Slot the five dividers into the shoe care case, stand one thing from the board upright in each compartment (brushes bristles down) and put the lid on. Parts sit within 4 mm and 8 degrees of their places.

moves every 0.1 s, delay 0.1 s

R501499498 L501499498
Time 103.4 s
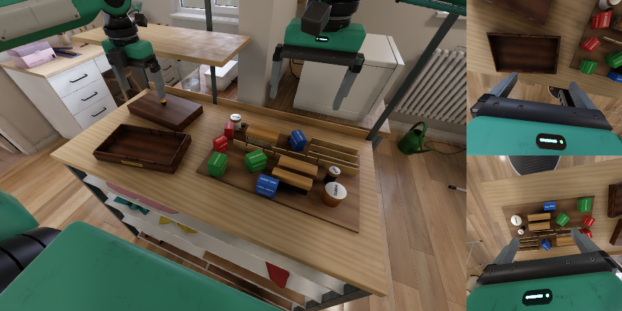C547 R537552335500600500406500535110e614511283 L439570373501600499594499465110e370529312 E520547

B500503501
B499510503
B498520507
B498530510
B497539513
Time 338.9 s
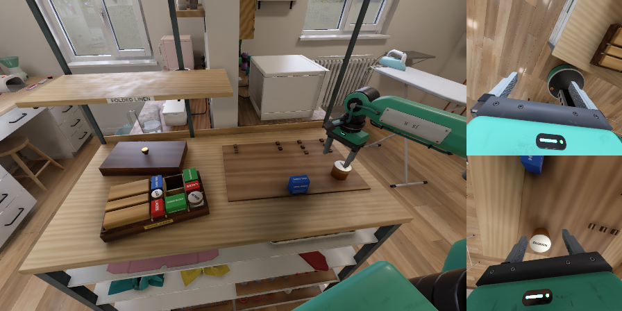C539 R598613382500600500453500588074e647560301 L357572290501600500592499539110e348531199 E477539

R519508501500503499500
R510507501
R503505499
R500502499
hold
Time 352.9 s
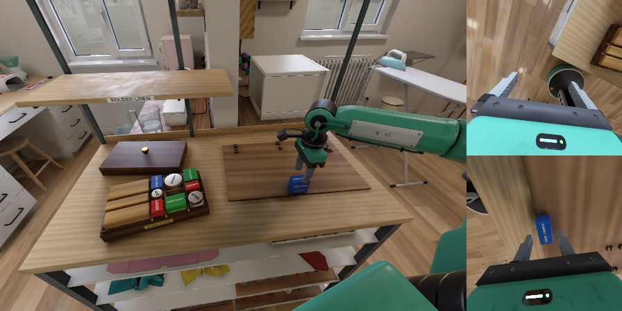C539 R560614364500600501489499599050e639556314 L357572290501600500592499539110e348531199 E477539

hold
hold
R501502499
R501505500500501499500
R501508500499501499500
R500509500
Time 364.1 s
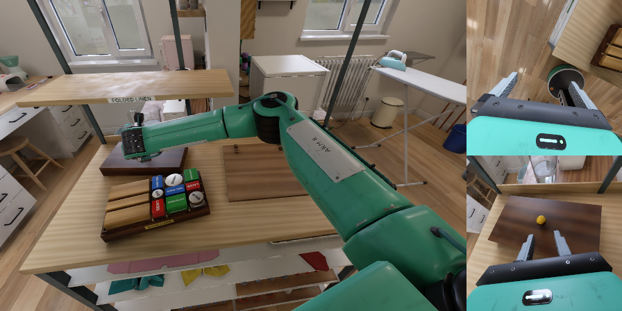C539 R419612395473565571594502533041e525555349 L357572290501600500592499539110e349531198 E477539

R490495520506518502500
R492496517506516501500
R493496515505513500500
R494497514503511500500
R495498512502509500500
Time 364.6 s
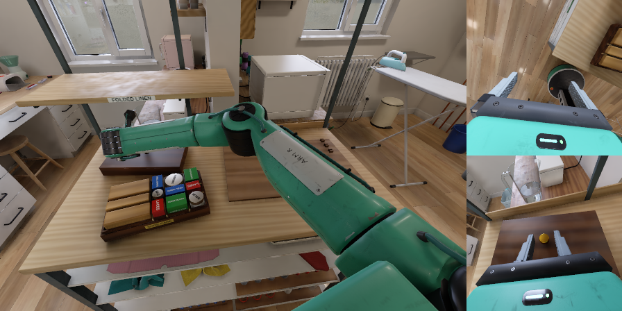C539 R414611404493558581600502507041e508559341 L357572290501600500592499539110e349531198 E477539

R497501507501505500500
R499502503501502499500
R501502500
hold
R502499499
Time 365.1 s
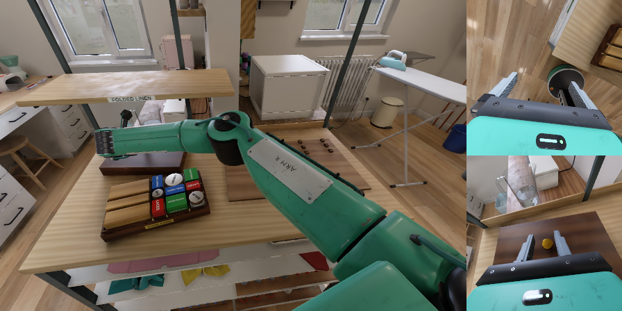C539 R413612406498558582600501502041e503561338 L357572290501600500592499539110e349531198 E477539

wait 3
R501502499497500500500
R502505499494501500500
R502508499490501500500
R502510499487501500500
R502511499488500500500
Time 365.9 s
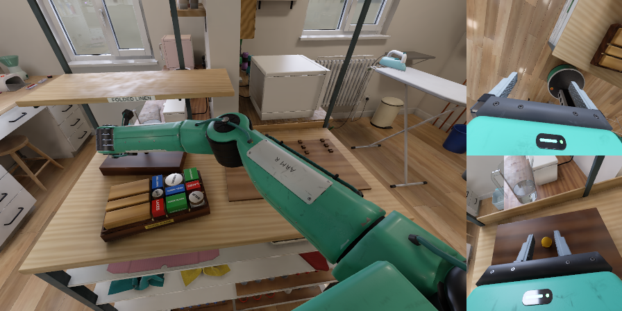C539 R413615406499566575600501501041e502563337 L357572290501600500592499539110e349531198 E477539

R502512499491500500500
R502510499
R502508499
R502503499500500500500
R502500499
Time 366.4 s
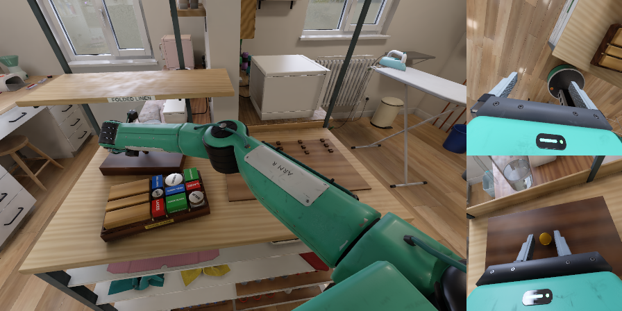C539 R413621406499574567600501501041e501566336 L357572290501600500592499539110e349531198 E477539

hold
R502499499500500500475
hold
hold
hold
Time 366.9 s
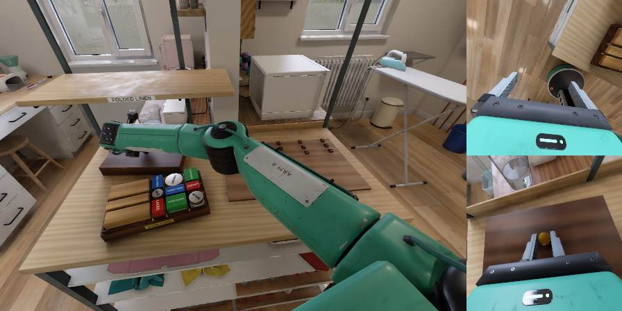C539 R413621406499574567600500501025e501566336 L357572290501600500592499539110e349531198 E477539

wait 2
R501492498501500500500
R501486497502500500500
R502481494507500501500
R503481489512500501500
R504482487516499500500
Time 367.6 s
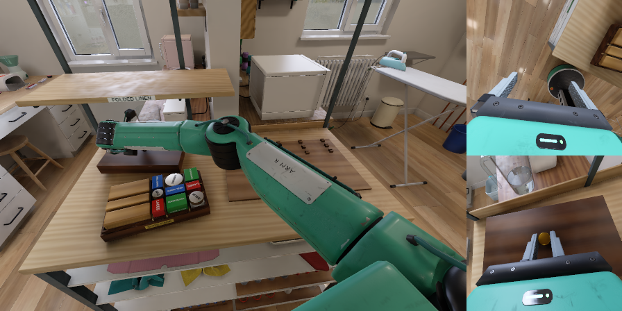C539 R414615404499567574600501501025e504562338 L357572290501600500592499539110e349531198 E477539

R503481487518499499500
R505477486518499497500
R506470483515497495500
R514468475504495493500
R521470467493494492500
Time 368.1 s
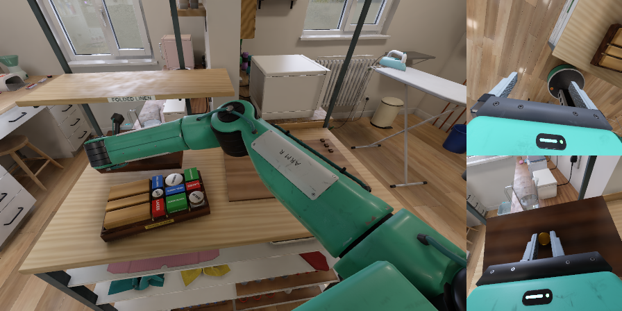C539 R416603395498547588600494506025e508552340 L358572290501600500592499539110e349531198 E477539

R526476462485494494500
R526484459482494498500e533480513
R527491455482493501500e536487514
R529495450484493502500e536492513
R529499448488493503500e533497511
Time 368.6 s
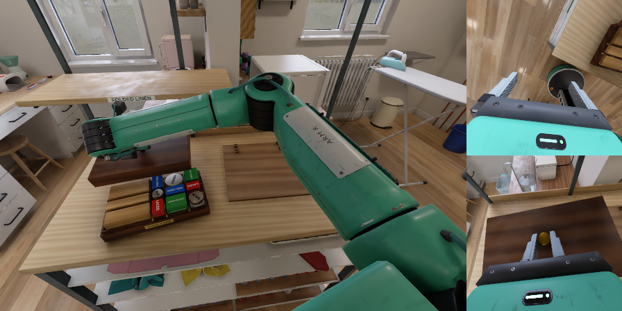C539 R429596374490569572598494520025e526543348 L357572290501600500592499539110e349531198 E477539

R528501449491494503500e529500509
R524504454494494502500e520502506
R520505461497495501500e514501504
R515508470498496501500
R511510479499498501500
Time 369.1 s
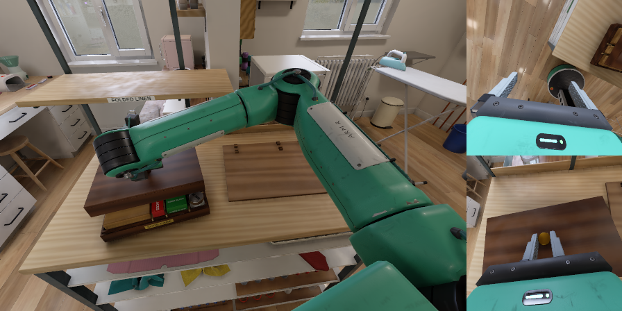C539 R439598353480574564595500530025e537542351 L357572290501600500592499539110e349531199 E477539

R506510489
R503507496
R501503499
R501501499
hold
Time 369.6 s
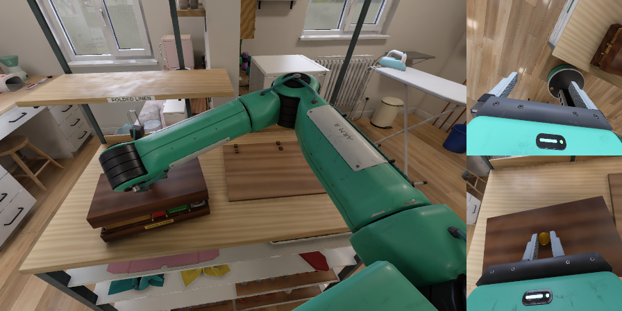C539 R441602350479574564595501530025e537545351 L357572290501600500592499539110e349531198 E477539

hold
hold
R502500499501500500500
R502502498503501501500
R501503497504501501500
R501503498
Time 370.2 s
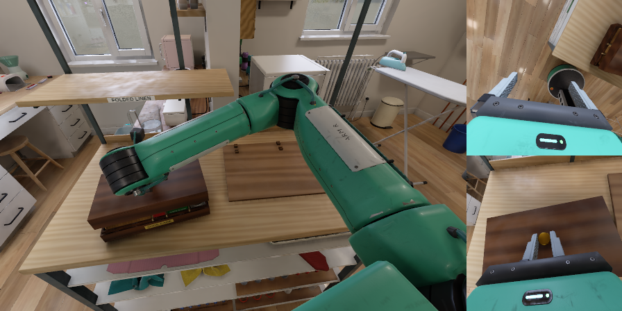C539 R440603350479572566596500530025e536545351 L357572290501600500592499539110e349531198 E477539

R501504499
R501504499
R501504498
R501504498
R501504498500500499500
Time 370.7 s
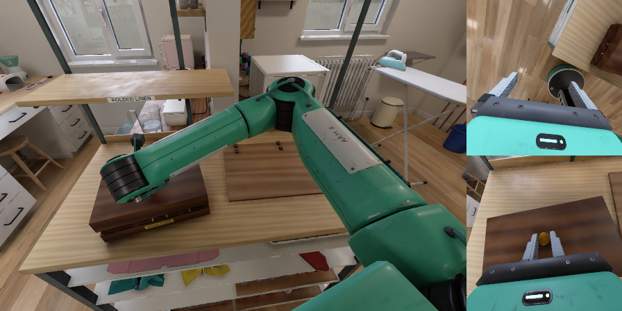C539 R440606349479572566596500529025e535547351 L357572290501600500592499539110e349531198 E477539

R501504498
R501504498
R501503499501500500500
R501502499
R502501500
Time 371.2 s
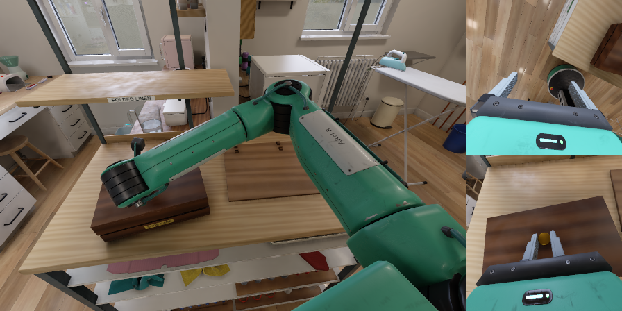C539 R440609349480572567596499529025e534548351 L357572290501600500592499539110e349531198 E477539

hold
R503499502
R503499502
R503500501
R503500501500501501500
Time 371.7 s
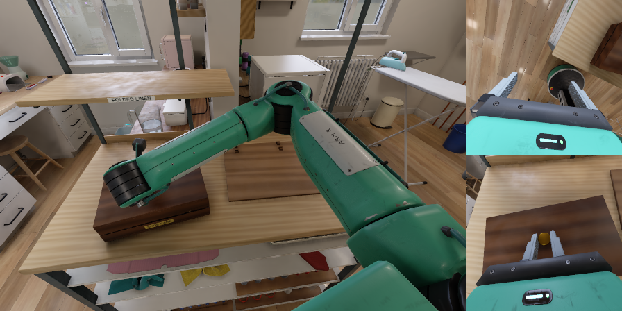C539 R441609350480572567596499530025e535549351 L357572290501600500592499539110e349531198 E477539

R503501500
R502502500
R502503499500500500500
R501503499500500501500
hold
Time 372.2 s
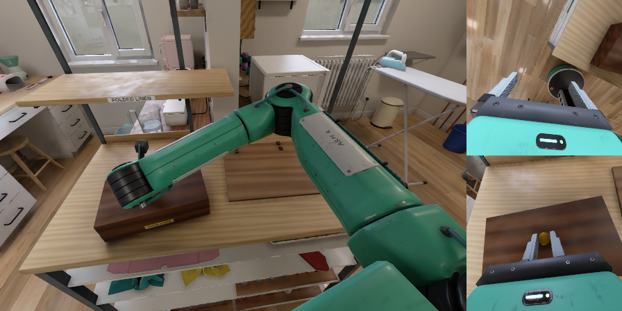C539 R441611350479572567596501529025e535550351 L357572290501600500592499539110e349531199 E477539

hold
hold
R501499499500500500500
hold
hold
hold
R501498499
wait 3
R502499500500500500521
hold
